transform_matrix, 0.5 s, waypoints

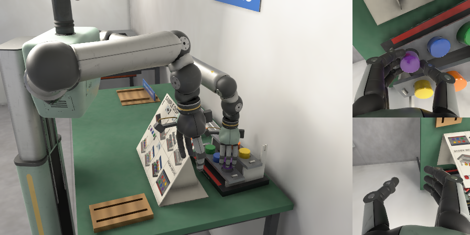R 499 -368 1131, 13 4 -99, -31 95 0, 55, tips 0 -37 145, 23 35 147, 0 36 147, -23 35 146. L 638 -47 924, 0 0 -100, 9 100 0, 39, tips 0 27 144, 23 -21 145, 0 -31 147, -23 -23 146. Base. Camera 466 -1142 1617, -2 90 -43, 100 3 1
right matrix: -0.942 -0.310 0.126 0.499 -0.307 0.951 0.043 -0.368 -0.133 0.002 -0.991 1.131; gripper: 0.055; thumb: 0.000 -0.037 0.145; index: 0.023 0.035 0.147; middle: 0.000 0.036 0.147; ring: -0.023 0.035 0.146
left matrix: -0.996 0.085 0.003 0.638 0.085 0.996 0.000 -0.047 -0.003 0.000 -1.000 0.924; gripper: 0.039; thumb: 0.000 0.027 0.144; index: 0.023 -0.021 0.145; middle: 0.000 -0.031 0.147; ring: -0.023 -0.023 0.146
base: 0.000 0.000 0.000

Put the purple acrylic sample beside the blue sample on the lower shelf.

right matrix: -0.941 -0.312 0.126 0.499 -0.310 0.950 0.037 -0.368 -0.132 -0.004 -0.991 1.131; gripper: 0.056; thumb: 0.000 -0.038 0.145; ring: -0.023 0.036 0.146
left matrix: -0.996 0.089 0.008 0.638 0.089 0.996 0.000 -0.046 -0.008 0.000 -1.000 0.921; gripper: 0.026; thumb: 0.000 0.016 0.142; index: 0.023 -0.020 0.145; middle: 0.000 -0.017 0.144; ring: -0.023 -0.020 0.145
